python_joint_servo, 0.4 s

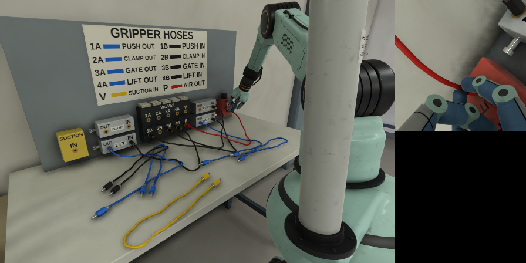R joints 38 52 70 38 35 -65, 592 -381 82, 46 1 -89, 89 1 46, 17, tips 0 28 100, 8 6 147, -11 5 148. Torso joints 282. Base. Camera -160 485 413, 72 -58 -37, -63 -77 -1
arm.servo_j([0.655, 0.914, 1.227, 0.665, 0.613, -1.143])
arm.gripper.move(0.017)
arm.move_thumb(0.000, 0.028, 0.100)
arm.move_index(0.008, 0.006, 0.147)
arm.move_middle(-0.011, 0.005, 0.148)
torso.move(0.282)
base.move(0.000, 0.000, 0.000)

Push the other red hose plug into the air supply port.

arm.servo_j([0.659, 0.913, 1.240, 0.679, 0.607, -1.161])
arm.gripper.move(0.019)
arm.move_thumb(0.000, 0.028, 0.101)
arm.move_index(-0.002, 0.015, 0.144)
arm.move_middle(0.005, 0.008, 0.139)
